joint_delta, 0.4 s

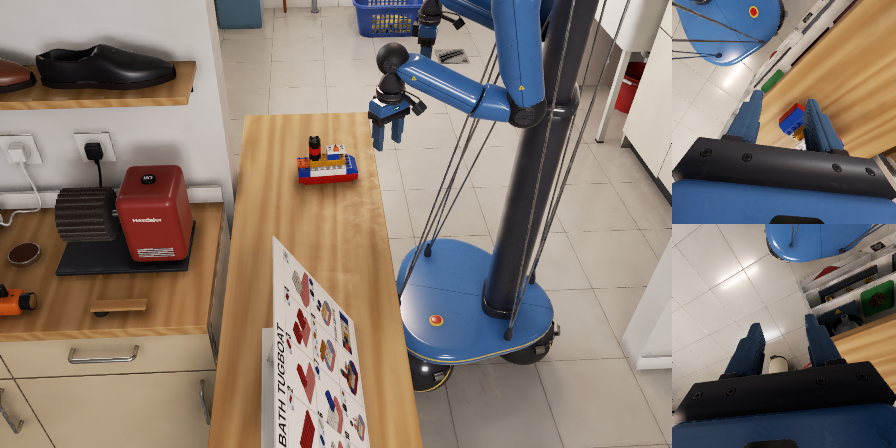R joints 1 -31 141 0 -110 -1, 235 -217 157, 0 0 -100, 0 100 0, 50. L joints 0 -24 135 0 -111 -40, 277 216 147, 1 0 -100, 64 77 0, 50. Torso joints 832. Base. Camera 100 1519 1034, 17 -73 -67, -97 -23 0

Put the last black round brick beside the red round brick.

R500498501500501500500 L499497501499501500500 B500500500
